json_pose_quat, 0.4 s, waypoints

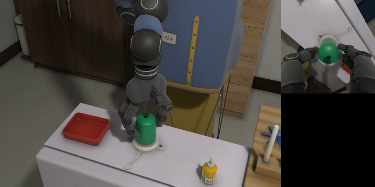R 687 45 995, 0 0 -100, 68 -73 0, 57, tips 0 -40 177, 15 39 178, -15 39 179. Camera 1391 300 1671, -75 -29 -60, -36 93 0
{"arm": {"position": [0.687, 0.045, 0.995], "rotation": [0.001, -0.931, -0.366, 0.001], "gripper": 0.057, "thumb": [0.000, -0.040, 0.177], "index": [0.015, 0.039, 0.178], "middle": [-0.015, 0.039, 0.179]}}

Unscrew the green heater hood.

{"arm": {"position": [0.688, 0.045, 0.994], "rotation": [0.000, -1.000, 0.007, 0.001], "gripper": 0.063, "thumb": [0.000, -0.043, 0.177], "index": [0.015, 0.042, 0.179], "middle": [-0.015, 0.043, 0.179]}}
